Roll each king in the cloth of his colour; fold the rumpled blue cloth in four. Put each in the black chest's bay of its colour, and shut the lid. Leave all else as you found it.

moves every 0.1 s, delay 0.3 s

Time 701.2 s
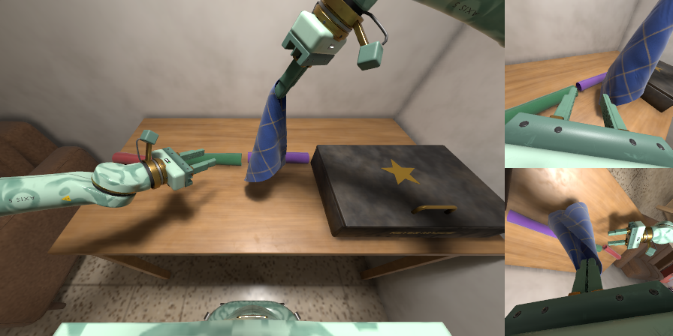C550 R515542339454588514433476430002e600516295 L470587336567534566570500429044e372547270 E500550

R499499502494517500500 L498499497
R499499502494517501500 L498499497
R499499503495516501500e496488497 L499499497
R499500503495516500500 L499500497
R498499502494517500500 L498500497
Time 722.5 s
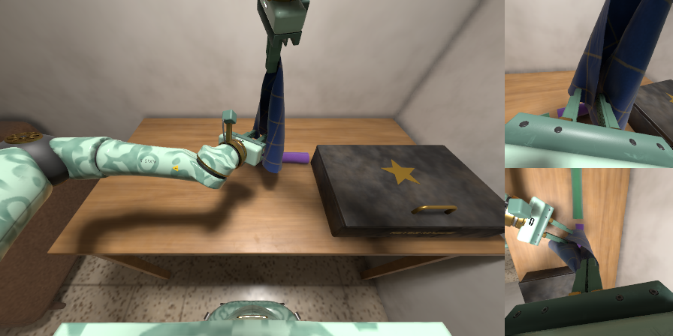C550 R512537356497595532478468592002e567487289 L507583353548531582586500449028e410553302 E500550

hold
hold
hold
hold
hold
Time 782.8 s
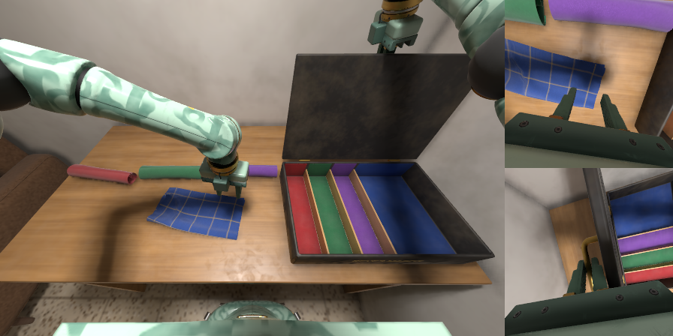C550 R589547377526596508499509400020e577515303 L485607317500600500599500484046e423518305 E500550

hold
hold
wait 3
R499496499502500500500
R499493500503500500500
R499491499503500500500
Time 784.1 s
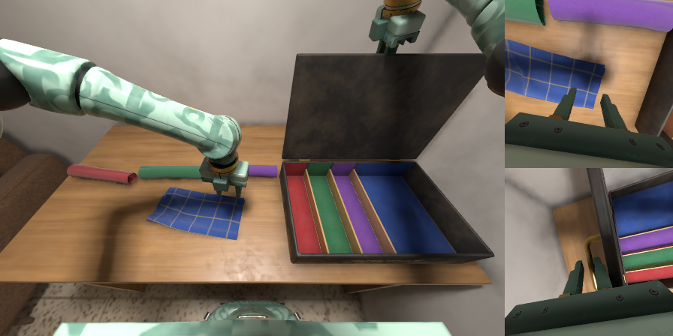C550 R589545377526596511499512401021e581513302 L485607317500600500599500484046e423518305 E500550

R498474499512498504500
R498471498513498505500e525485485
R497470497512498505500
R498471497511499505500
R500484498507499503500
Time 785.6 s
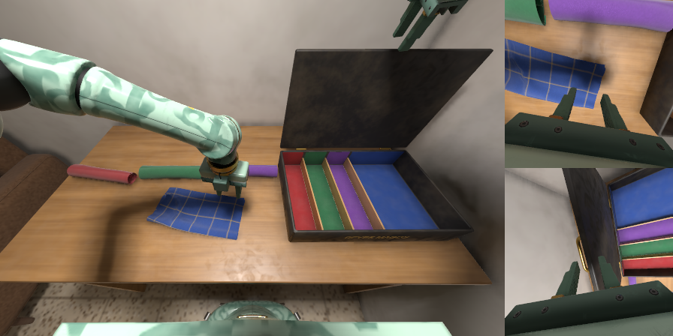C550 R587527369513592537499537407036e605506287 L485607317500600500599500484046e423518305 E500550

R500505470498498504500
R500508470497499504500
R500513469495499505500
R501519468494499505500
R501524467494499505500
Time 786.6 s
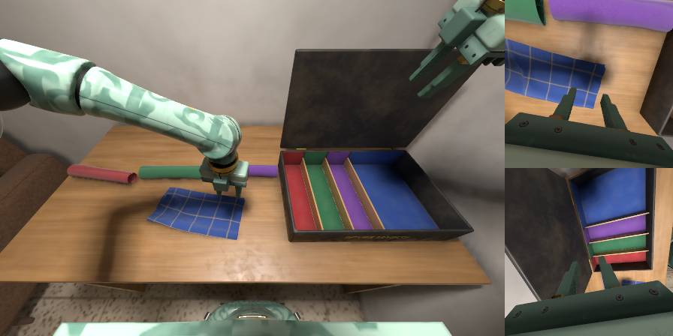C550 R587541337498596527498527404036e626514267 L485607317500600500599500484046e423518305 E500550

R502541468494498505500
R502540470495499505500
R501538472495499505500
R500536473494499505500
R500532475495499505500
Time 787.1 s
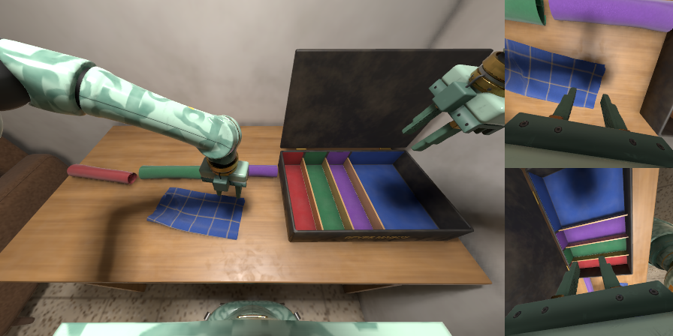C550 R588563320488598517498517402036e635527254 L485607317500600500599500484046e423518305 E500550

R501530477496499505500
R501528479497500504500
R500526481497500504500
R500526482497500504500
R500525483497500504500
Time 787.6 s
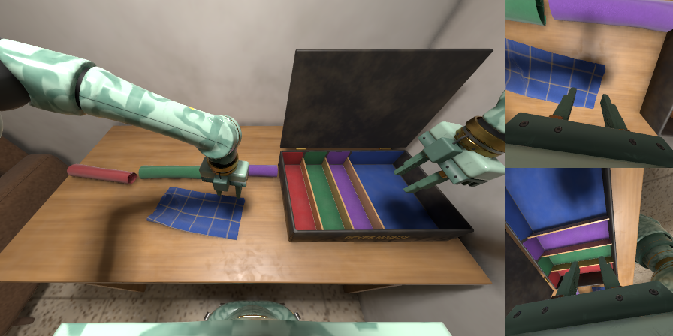C550 R588581307479597509499509400036e639536241 L485607317500600500599500484046e423518305 E500550

R500524483498500504500
R499523484498499504500
R500523485498499503500
R500523486498500503500
R499520488498500503500e499505492
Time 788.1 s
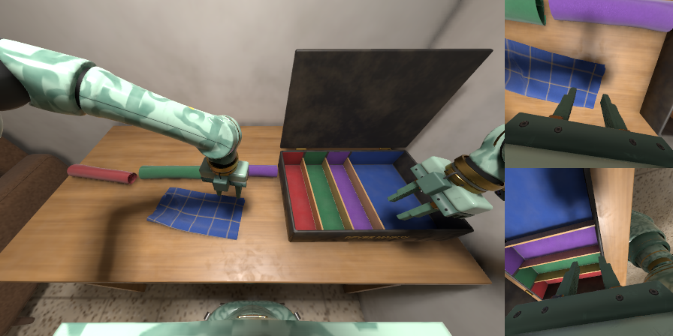C550 R588595298471596504498504400036e639539232 L485607317500600500599500484046e423518305 E500550

R499512493498500502500e499504496
R500504497499500501500e499503499
hold
hold
R500506500
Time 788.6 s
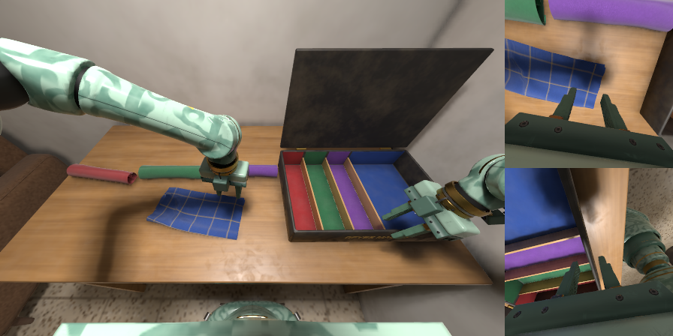C550 R588606291466594501499500400036e639541228 L485607317500600500599500484046e423518305 E500550

R499512499
R499514499
R499513499
R499514499
R499513499
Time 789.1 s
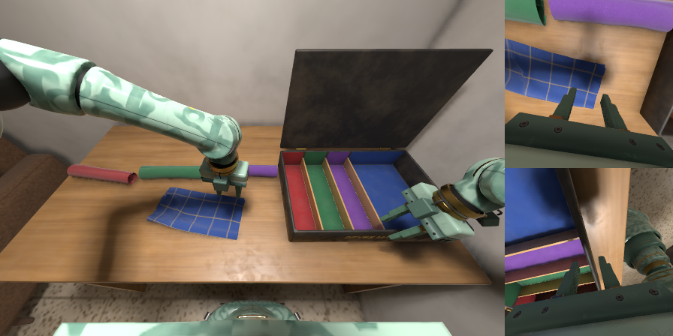C550 R587609291466594500499500400036e639541229 L485607317500600500599500484046e423518305 E500550

R500508499
hold
hold
hold
R500499500500500500494
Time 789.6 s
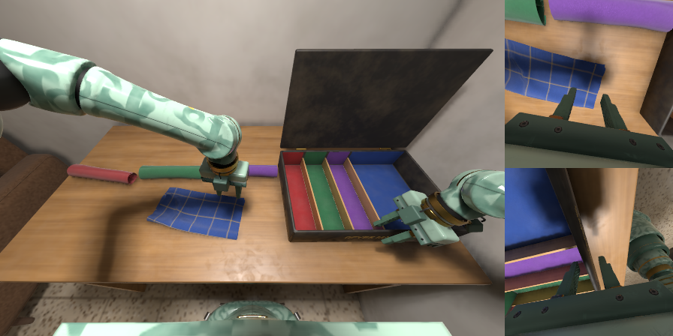C550 R587615291466594500499500400036e639541231 L485607317500600500599500484046e423518305 E500550

hold
R500499499500500500494
hold
R499500500500500500494
R499500500
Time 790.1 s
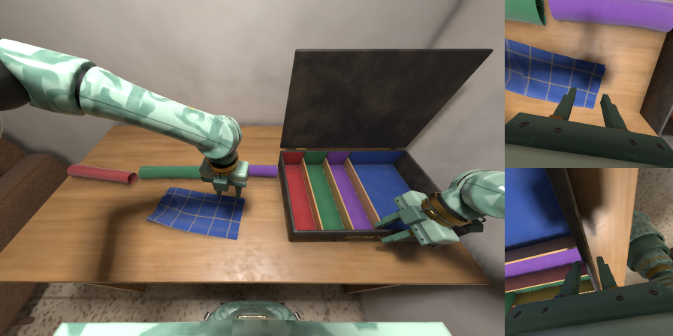C550 R587615291466594500499500400025e639541231 L485607317500600500599500484046e423518305 E500550

R500500500500500500494
hold
R500499499500500500496
hold
R500499499500500500497
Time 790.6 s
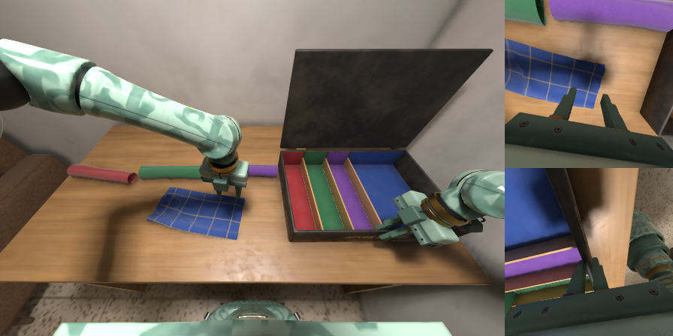C550 R587615291466594500499500400013e639541231 L485607317500600500599500484046e423518305 E500550

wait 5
R500500498
R500500497
R500500495
R500500492
R499500489
R499499487
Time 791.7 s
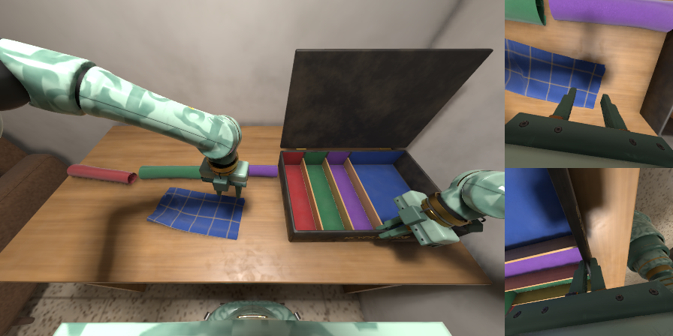C550 R587615291466594501499500400008e639541230 L485607317500600500599500484046e423518305 E500550

R500499485
R500499484
R499499483
R499499483
R499499484
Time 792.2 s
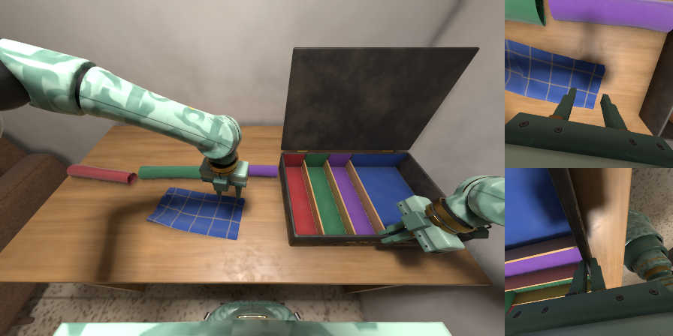C550 R587615287466594501499501400008e639542226 L485607317500600500599500484046e423518305 E500550

R500498484e497504483
R500498485e497505484
R499498486
R499498488
R499498490
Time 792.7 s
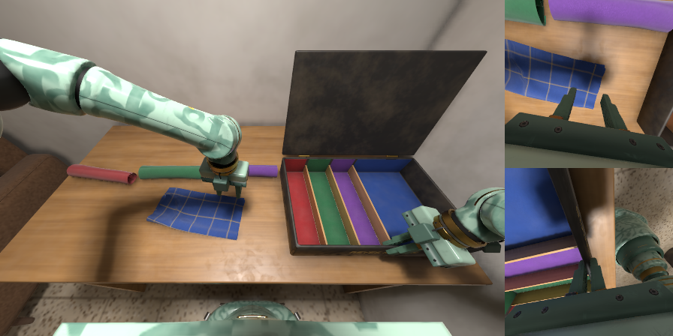C550 R587615281466594501499501400008e638543219 L485607317500600500599500484046e423518305 E500550

R499498492
R499498493
hold
hold
hold
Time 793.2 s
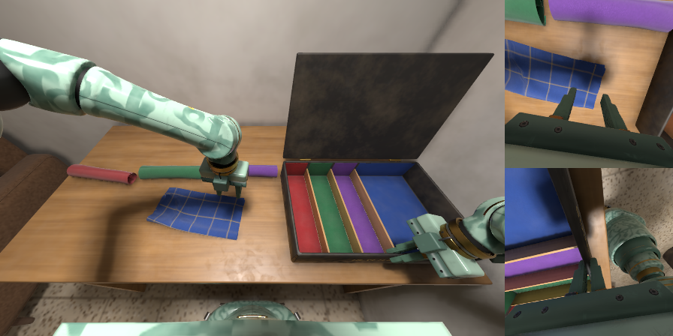C550 R587615277466594501498501400008e637544214 L485607317500600500599500484046e423518305 E500550

R500499498500500500522
hold
hold
R499499500
hold
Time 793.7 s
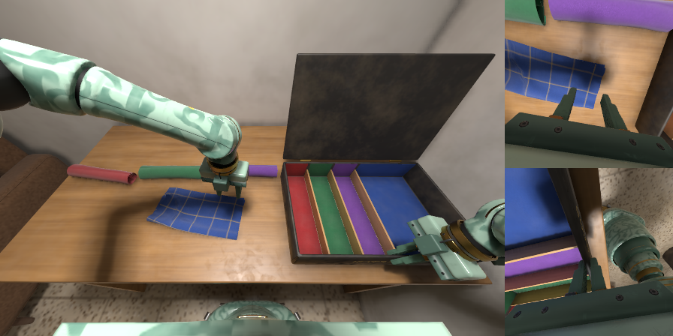C550 R587615276466594501498501400023e637544213 L485607317500600500599500484046e423518305 E500550

hold
hold
R501489500500500500516 L495499503501497500520
R501478501 L490498506501494501500
R500474502 L486497509501492501500
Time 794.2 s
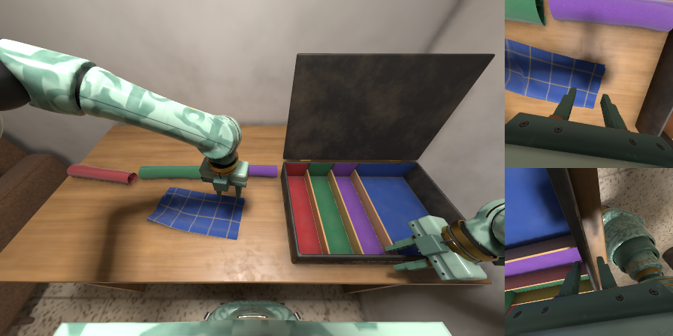C550 R587615276466594501498501400030e637544213 L485607317500600500599500484046e423518305 E500550

R500477503 L484497510502492501500
R499482503 L482497511502492501500
R498486503500499500500 L480498511501492502500
R494491505501494499500 L475497514502488502500
R488494507501488498500 L470497516503483503500
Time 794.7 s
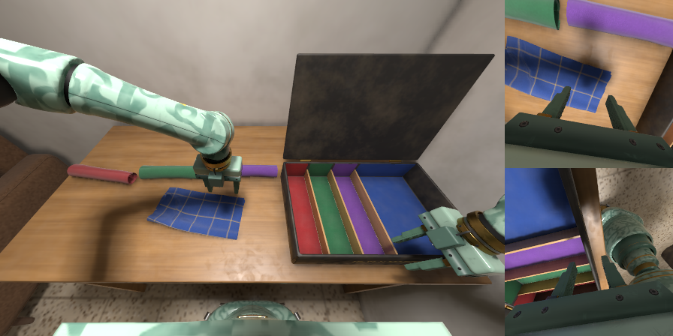C550 R587606277466594501498501400046e637543212 L480607321499600502600501495066e419517304 E500550

R479496511502486498500 L464497519504481503500
R471497514503486497500 L460497521504481503500e476503490
R463497516503486497500 L456496523504481503500e471511489
R457496517503486497500 L452497524503481503500e472514489
R452497518502486497500 L451497524503481503500e478506489
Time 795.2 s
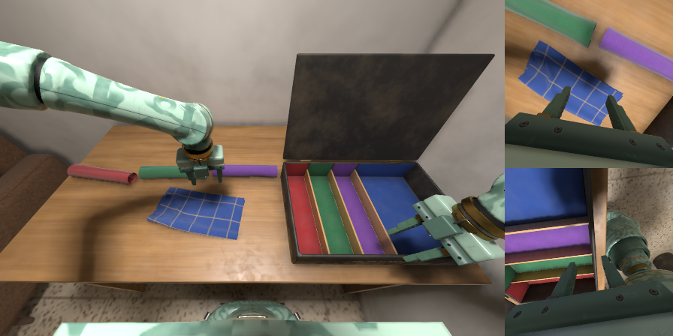C550 R582601280468595498512502401046e639541221 L465605329494600505598505520066e411515301 E500550

R449498519502485498500e480488577 L453497523504481503500e481508490
R449498520503486498500e471486575 L456497523504481503500e484510491
R449498519504486498500e464487569 L458497521504481503500e489508493
R451499517503486498500 L465498517504481504500
R453499515503486498500 L472498515504482504500
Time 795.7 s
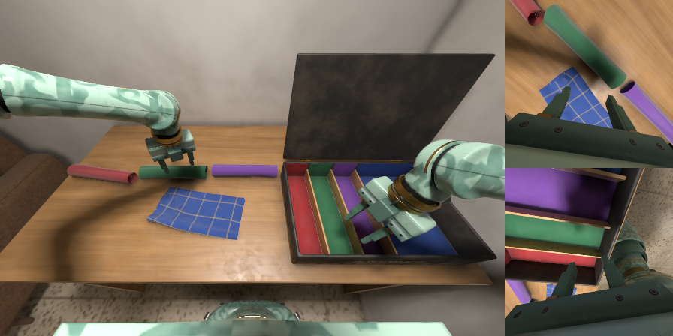C550 R559600289475597494538504408046e635536256 L441604341487599508585507553066e398520295 E500550

R455499513503487498500 L479499513503484503500e498508500
R457500512503488498500 L482500510503486502500
R458502511502488498500 L483500509503487502500
R458503511502488498500 L485500509503487502500
R457504511503488498500 L487501509503487502500
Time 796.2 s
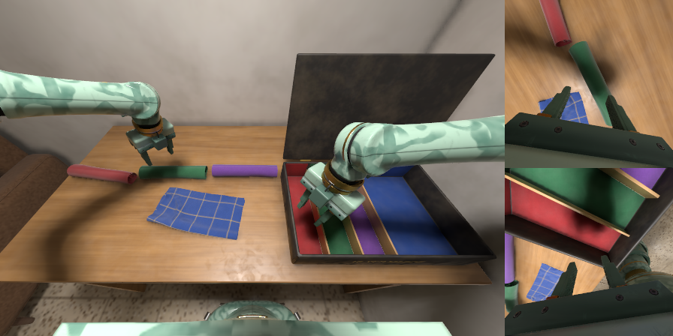C550 R532600299483598494563506422046e609531292 L423604352478597507560508580066e395525294 E500550

R457505511503488498500 L487501508503487503500
R457505509502488499500 L488501507502488503500
R458506509502488499500 L489501507502488502500e502509503
R458507509503488498500 L490502506503487502500
R458507509503488498500 L490502505503487502500
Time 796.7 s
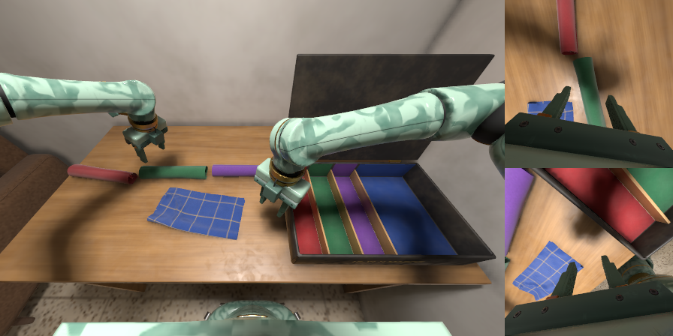C550 R511602304488599494577505437046e588532304 L416605356473596506540505591066e396525295 E500550

R459507508503488498500 L492500504503487502500
R461507508503488498500 L494500503503487502500
R463507508503488498500 L496501502502487502500
R465507507503488498500 L497500502502488502500
R467508507502490499500 L498500501502493501500
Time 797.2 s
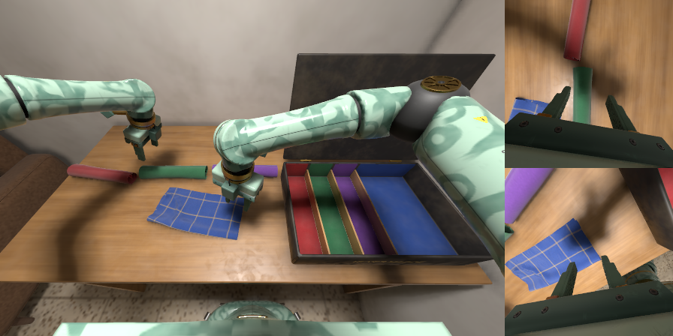C550 R489606309494600495590504456046e563535309 L410605359469595503518503598066e398528297 E500550

R468508506502493499500 L500499500
R469509506502494499500 L500499500
R471509506502494499500 L500499501
R473510506502494499500
R475509505501494499500
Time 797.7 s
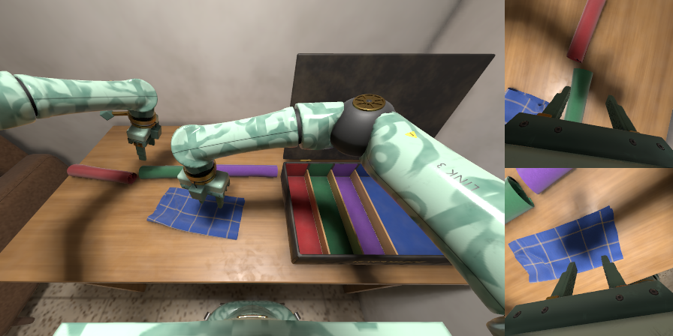C550 R468610312498600498597501475046e538542305 L409606361466594501502500600066e401528298 E500550

R485506503
hold
R502500502501500501500
hold
hold
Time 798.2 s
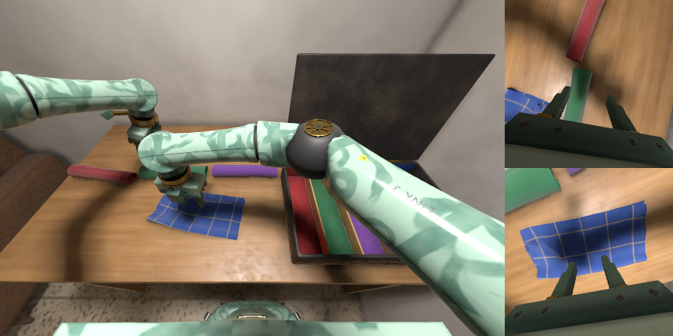C550 R457614314501600499599499484046e526546300 L409606361466594501502500600066e401528299 E500550

R500500500
hold
R500509500
R499525502
R499534502
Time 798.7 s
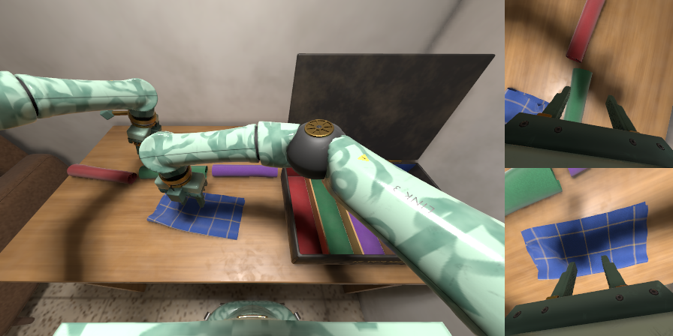C550 R457615314500600500599500484046e527546300 L409606361466594501502500600066e401528299 E500550

R499530501
R500522501e497518493
R500514500e498516495
R500508500e500512496
R500505500e500508498
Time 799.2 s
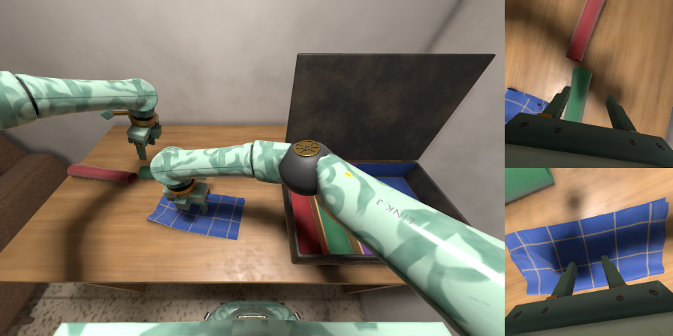C550 R456628315500600500599500484046e525554298 L409606361466594501502500600066e401528299 E500550

R501503499e500505499
hold
hold
R500500500
hold
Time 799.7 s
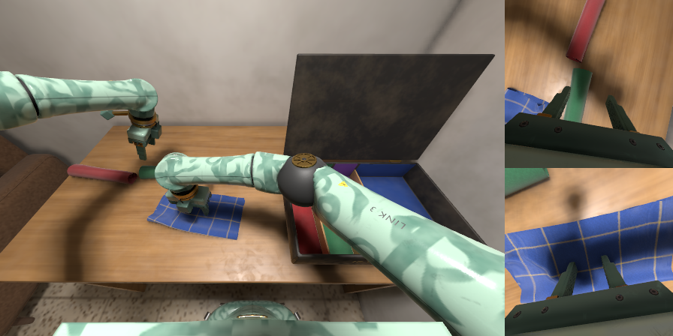C550 R456632315500600500599500484046e524560296 L409606361466594501502500600066e401528299 E500550

hold
R500501499
R500502499
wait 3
R500502500500500499497
hold
R501502499500500500497
hold
R501502500500500500497
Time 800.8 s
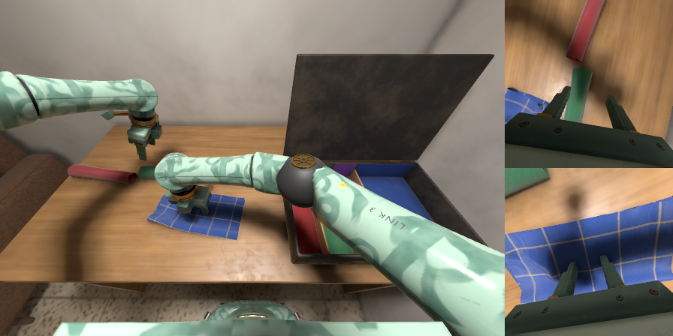C550 R456632316500600500599500484043e524561296 L409606361466594501502500600066e401528299 E500550

hold
R500502499500500499497
hold
R501502500500500500497
hold
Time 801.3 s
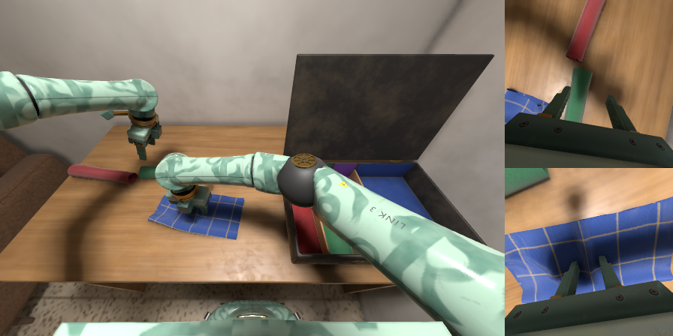C550 R456632316500600500599501484035e524561296 L409606361466594501502500600066e401528299 E500550

R501502500500500500497
hold
R501502499500500499497
hold
R500502500500500500497
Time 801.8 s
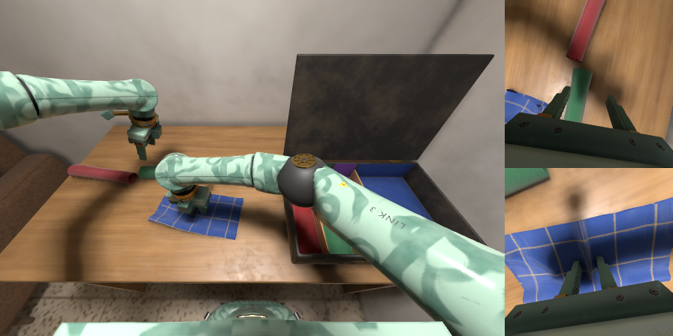C550 R456632316499600500599501484030e524561296 L409606361466594501502500600066e401528299 E500550

hold
R501502500500500500497
hold
R501502500500500499497
hold
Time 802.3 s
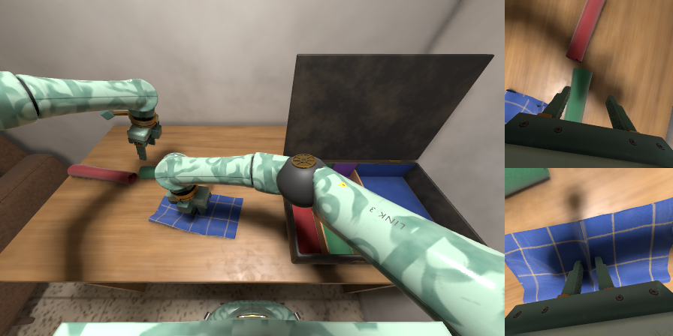C550 R456632316499600500599501484021e524561296 L409606361466594501502500600066e401528299 E500550

R501502499500500500497
hold
R501502500500501500497
hold
R501502500500500499497
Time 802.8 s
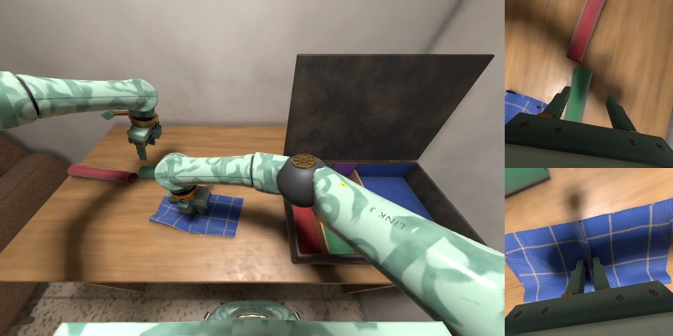C550 R456632316500600500599500485016e524561296 L409606361466594501502500600066e401528299 E500550

hold
R501502499500500500497
hold
R501502500500500500497
hold
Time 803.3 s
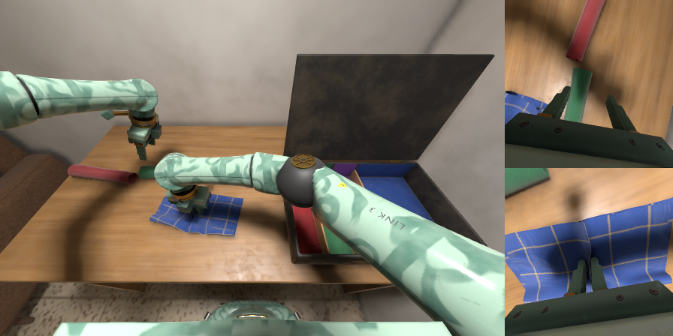C550 R456632316500600500599500484006e524561296 L409606361466594501502500600066e401528299 E500550

hold
hold
hold
R500502500500500500506
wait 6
R500502500500500500492
hold
hold
hold
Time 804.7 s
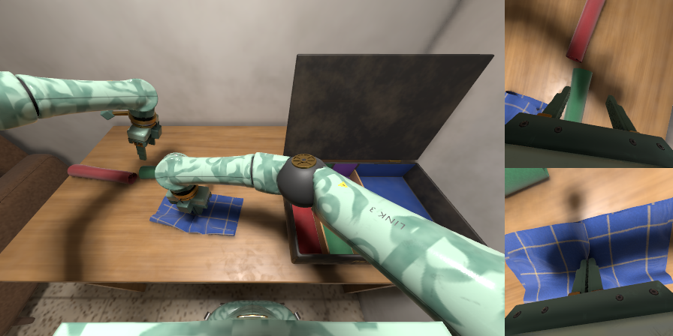C550 R456632316500600500599500484002e524561296 L409606361466594501502500600066e401528299 E500550

hold
R500496500
R500491500
R500487499
R500486499
R501486500
R501487500
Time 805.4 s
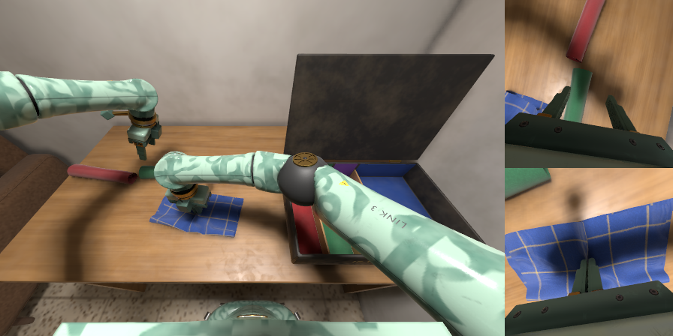C550 R456630315500600500599500484002e525560296 L409606361466594501502500600066e401528299 E500550

R500491500
hold
hold
hold
R501507499
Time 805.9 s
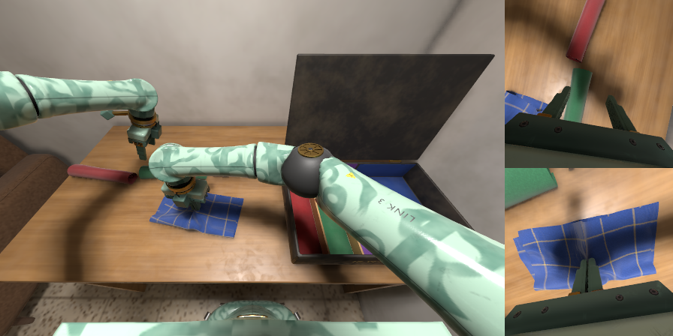C550 R456624316500600500599500484002e526556298 L409606361466594501502500600066e401528299 E500550

R501513499
R500515499
R500513500
R500511500
R500509500
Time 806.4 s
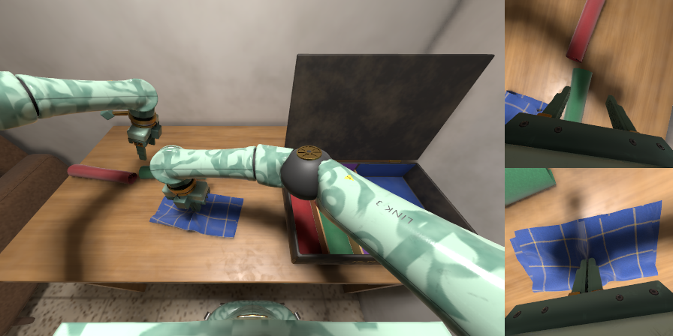C550 R456626315500600500599500484002e525558297 L409606361466594501502500600066e401528299 E500550

R500505499
hold
hold
hold
R500501499500500500540
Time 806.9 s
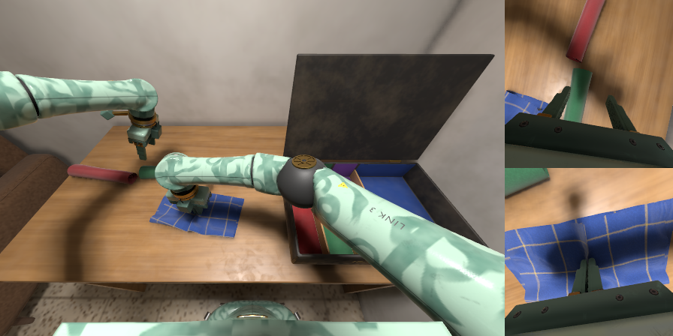C550 R456632316500600500599500484002e524561296 L409606361466594501502500600066e401528299 E500550

R500501499500500500540
R500501499500500500538
hold
R500501500
hold
hold
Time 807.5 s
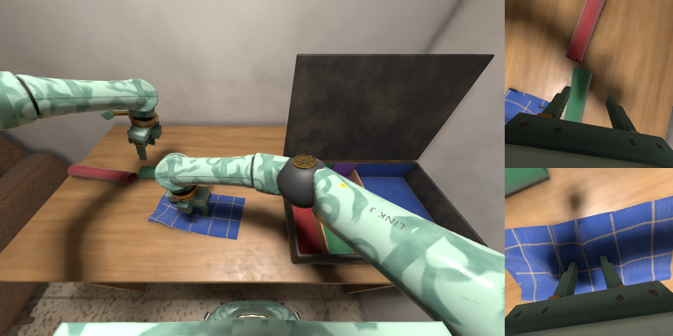C550 R456632315500600500599500484048e524561296 L409606361466594501502500600066e401528299 E500550

hold
R500496500
R500493500
R500494499
R501497499
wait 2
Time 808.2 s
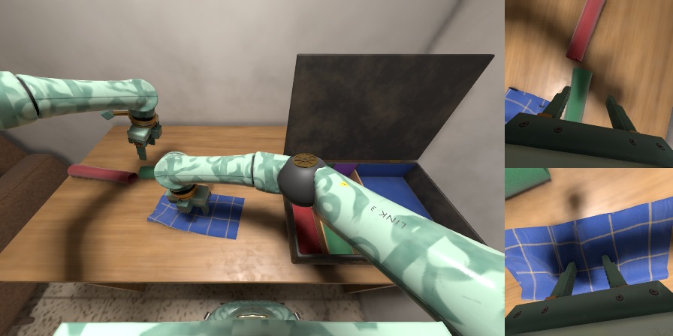C550 R456630315500600500599500484048e525560296 L409606361466594501502500600066e401528299 E500550

R498500500500500500540e498507497
R497500500500500500540e497513494
R498502499500500500540e498515493
R500503499500500500522e499513494
R501504499
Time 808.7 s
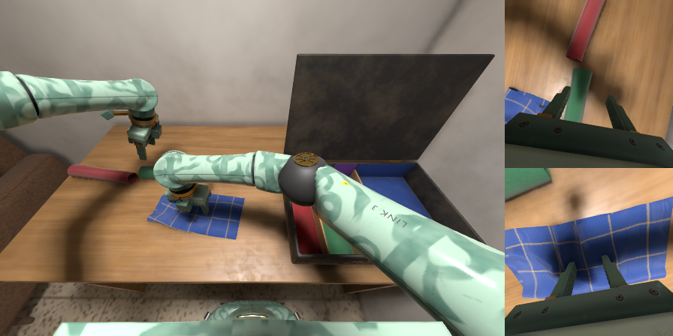C550 R456630316500600500599500484048e525561296 L409606361466594501502500600066e401528299 E500550

R501503500
R501503500
hold
R501501500
R501501500500501499500
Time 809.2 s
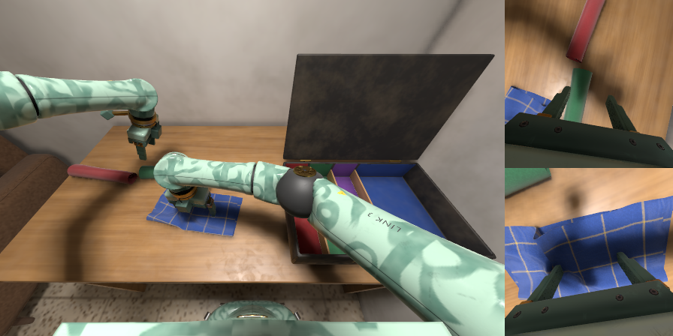C550 R456631316500600500599500484100e524566293 L409606361466594501502500600066e401528299 E500550

hold
hold
R501501500500500499494
hold
R501501500500500499494
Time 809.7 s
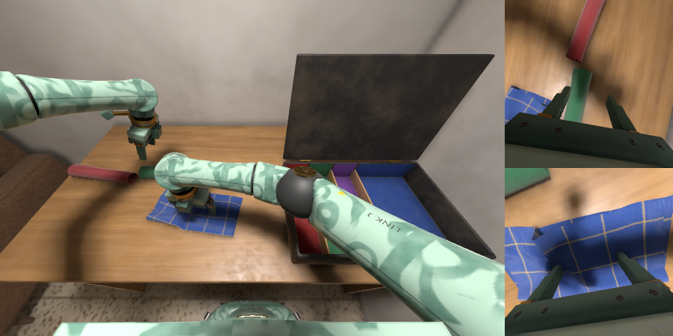C550 R456631316500600500599500484100e524566293 L409606361466594501502500600066e401528299 E500550

hold
R501501500500500499497
hold
hold
hold
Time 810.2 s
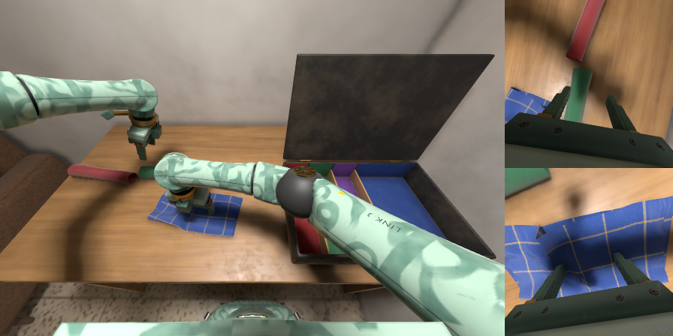C550 R456631316500600500599500484090e524566293 L409606361466594501502500600066e401528299 E500550

R501501499500500500494
hold
R501501499500500499495
hold
hold
hold
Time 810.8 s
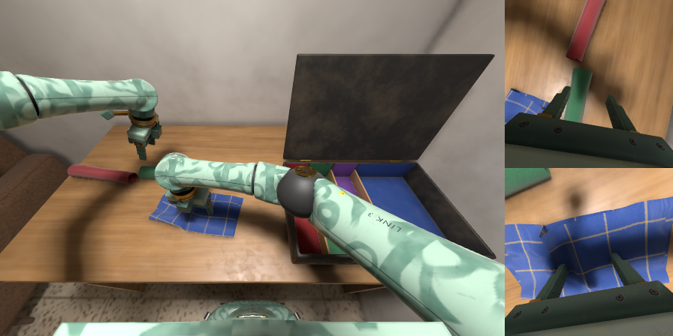C550 R456631316499600500599501484081e525567294 L409606361466594501502500600066e401528299 E500550

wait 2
R501501500499500499494
hold
R501501499500500499494
hold
R501501499500500500497
hold
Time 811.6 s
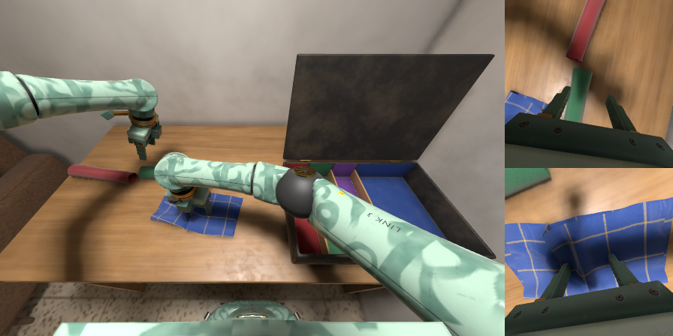C550 R456631316500600500599500484070e524566293 L409606361466594501502500600066e401528299 E500550

hold
hold
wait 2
R500501500500500499494
hold
R501501499500500499494
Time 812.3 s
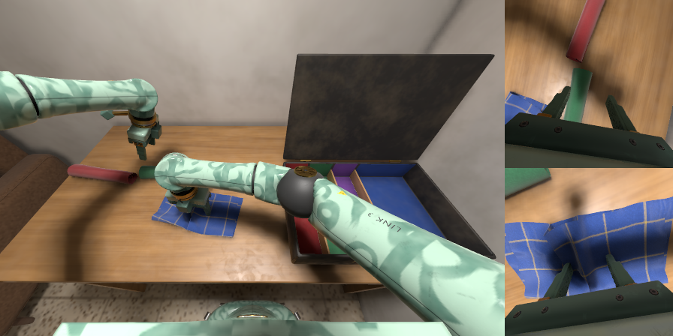C550 R456631316499600500599501484063e524567294 L409606361466594501502500600066e401528299 E500550

hold
hold
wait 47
R501501500499501500494
hold
R501501499500500499494
